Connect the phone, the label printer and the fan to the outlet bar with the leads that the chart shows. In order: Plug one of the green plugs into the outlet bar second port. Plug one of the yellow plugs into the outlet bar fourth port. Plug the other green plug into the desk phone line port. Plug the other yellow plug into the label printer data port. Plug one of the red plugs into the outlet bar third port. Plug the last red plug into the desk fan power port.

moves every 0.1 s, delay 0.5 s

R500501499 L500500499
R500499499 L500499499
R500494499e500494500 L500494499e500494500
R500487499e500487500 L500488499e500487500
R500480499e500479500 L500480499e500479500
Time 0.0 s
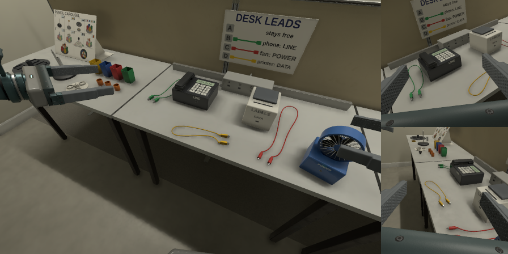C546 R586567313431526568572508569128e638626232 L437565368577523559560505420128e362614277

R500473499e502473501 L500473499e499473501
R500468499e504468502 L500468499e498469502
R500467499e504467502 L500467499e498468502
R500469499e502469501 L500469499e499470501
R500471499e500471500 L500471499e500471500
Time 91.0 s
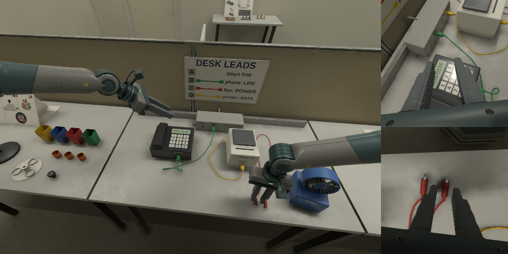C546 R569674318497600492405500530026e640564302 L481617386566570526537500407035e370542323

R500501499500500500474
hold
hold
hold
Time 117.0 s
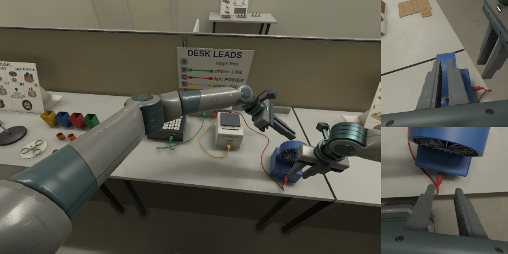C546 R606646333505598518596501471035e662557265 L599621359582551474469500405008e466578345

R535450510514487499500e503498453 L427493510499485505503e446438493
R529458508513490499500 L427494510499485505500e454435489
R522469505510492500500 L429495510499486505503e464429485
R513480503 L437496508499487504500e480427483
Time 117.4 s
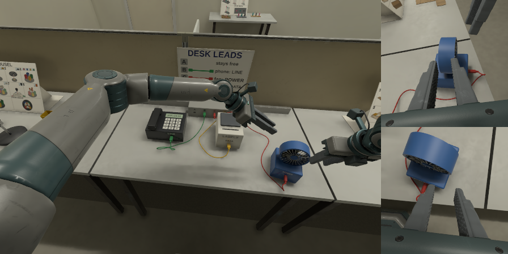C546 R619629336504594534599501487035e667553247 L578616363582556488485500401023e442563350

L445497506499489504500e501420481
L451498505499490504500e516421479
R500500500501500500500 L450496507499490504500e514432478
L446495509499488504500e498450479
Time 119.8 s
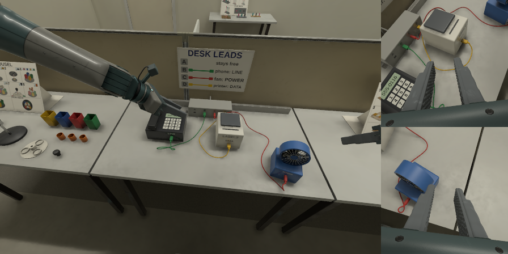C546 R634608341497585553600500506035e668551227 L493607377563570533547499412033e392505326

hold
hold
hold
hold
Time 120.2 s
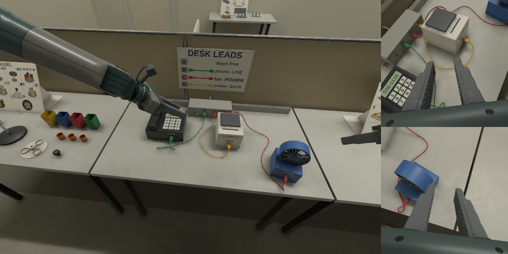C546 R634608341497585553600500506035e668551227 L492607377563570534547500412033e391505326

hold
hold
hold
hold
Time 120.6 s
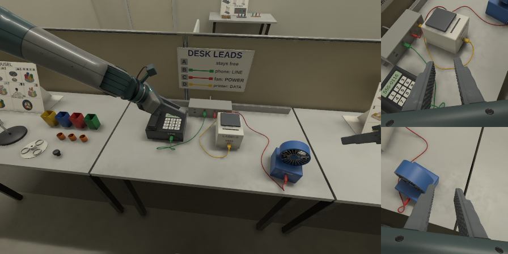C546 R634607341497585553600500506035e668551227 L492607377563570534547500412033e391505326

hold
hold
hold
hold
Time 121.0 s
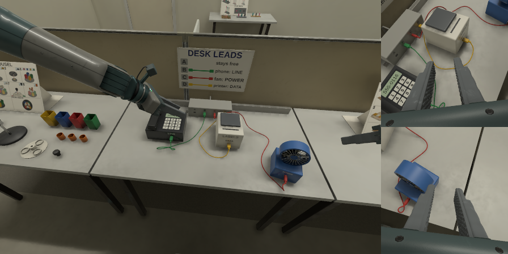C546 R634607341497585553600500506035e668551227 L492607377563570534547500412033e391505326

done
